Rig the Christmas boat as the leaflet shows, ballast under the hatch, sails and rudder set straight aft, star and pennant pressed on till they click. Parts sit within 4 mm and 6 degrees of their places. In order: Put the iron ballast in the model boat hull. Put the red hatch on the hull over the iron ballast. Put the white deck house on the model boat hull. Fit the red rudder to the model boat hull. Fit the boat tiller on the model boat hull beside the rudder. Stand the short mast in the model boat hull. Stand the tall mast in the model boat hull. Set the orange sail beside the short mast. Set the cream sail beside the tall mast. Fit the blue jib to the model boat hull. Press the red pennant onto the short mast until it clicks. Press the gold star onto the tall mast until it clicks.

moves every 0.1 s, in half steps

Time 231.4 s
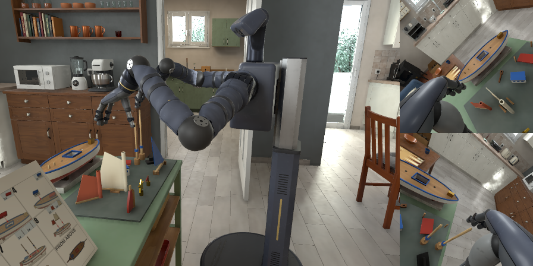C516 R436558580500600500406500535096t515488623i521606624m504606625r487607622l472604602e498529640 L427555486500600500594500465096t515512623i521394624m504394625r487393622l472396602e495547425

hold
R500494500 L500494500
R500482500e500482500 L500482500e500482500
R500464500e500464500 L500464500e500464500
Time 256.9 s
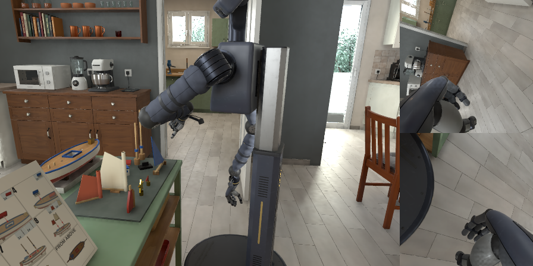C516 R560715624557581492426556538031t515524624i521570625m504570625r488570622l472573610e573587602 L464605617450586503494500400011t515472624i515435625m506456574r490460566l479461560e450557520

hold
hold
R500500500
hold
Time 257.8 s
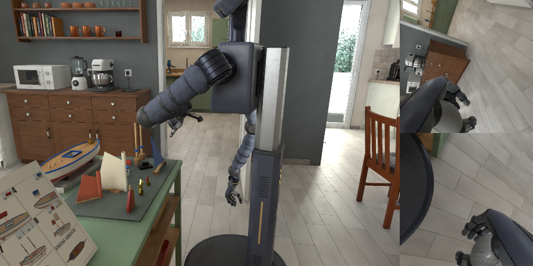C516 R560715624558581492426556537031t515524624i521570625m504570625r488570622l472573610e573587603 L463600614453588503496501400011t515472624i515435625m506456574r490460566l479461560e448556517

L474422457503488485500
L471414451504488480500e464468454
L469416445504486480500e466466448
L461436433505484478500e472474430
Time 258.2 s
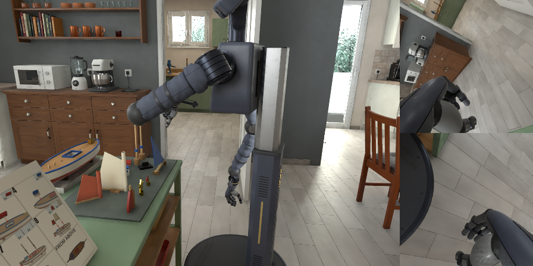C516 R560715624558581492426556537031t515524624i521570625m504570625r488570622l472573610e572587603 L457583604464593502506504400011t515472624i515435625m506456574r490460566l479461560e441550507

L455460420503484476500
L449482409505484475500
L448494408505484475500
L448500405505484475500
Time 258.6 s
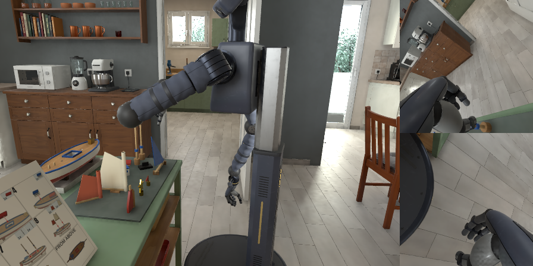C516 R560715624558581492426556537031t515524624i521570625m504570625r488570622l472573610e572587603 L447578585481598502518506402011t515472624i515435625m506456574r490460566l479461560e438548485

L449500406505484475500
L448502408505484475500
L452510412505484475500
L460540431505484475500
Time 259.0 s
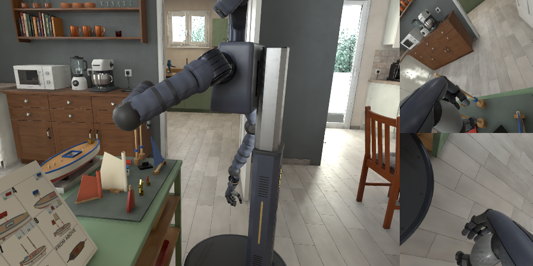C516 R560715624558581492426556537031t515524624i521570625m504570625r488570622l472573610e572587603 L437579566500600505531505405011t515472624i515435625m506456574r490460566l479461560e443543461

L474572457505484475500
L488594479503486479500e525520476
L494602492503488482500
L496600498503490485500
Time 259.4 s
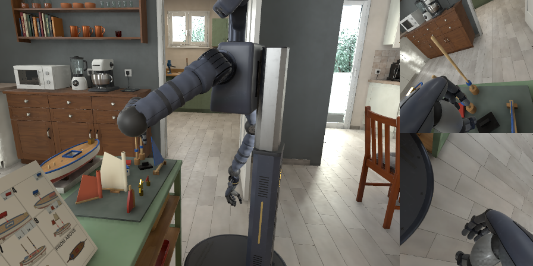C516 R560715624558581492426556537031t515524624i521570625m504570625r488570622l472573610e573587603 L434597560515598509541502409011t515472624i515435625m506456574r490460566l479461560e448547454

L500590500504492486500
L500568500502492490500
L499546498502494493500
L500524500
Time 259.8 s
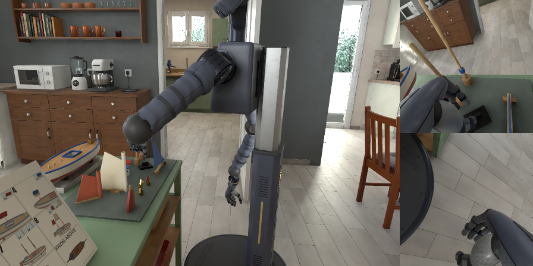C516 R560715624558581492426556537031t515524624i521570625m504570625r488570622l472573610e573587603 L434612560523597512546500411011t515472624i515435625m506456574r490460566l479461560e452553455

hold
hold
hold
L500520500
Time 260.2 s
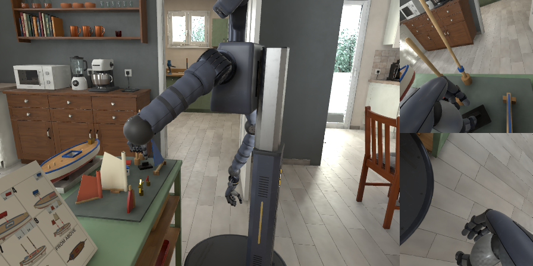C516 R560715624558581492426556537031t515524624i521570625m504570625r488570622l472573610e573587603 L434614560523597512546500411011t515472624i515435625m506456574r490460566l479461560e452553456

L500538500498500501500
L501542502
L501532502
L500520500
